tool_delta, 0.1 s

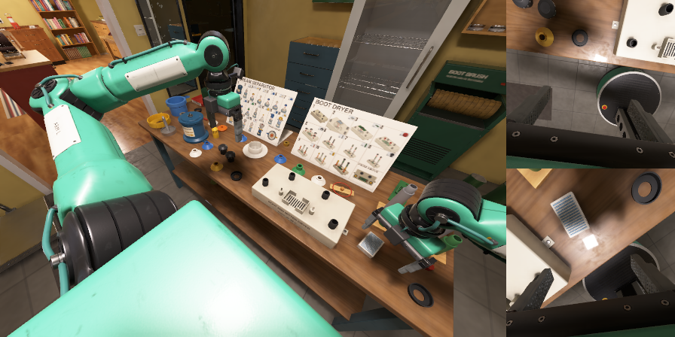R 354 473 171, 0 100 0, 34 0 -94, 110. L -89 297 461, 0 100 0, 75 0 -66, 110. Base. Head 42 45. Camera 612, 0 71 70, 100 0 0

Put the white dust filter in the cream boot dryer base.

R500500500 L500500500500500500500 B524483562
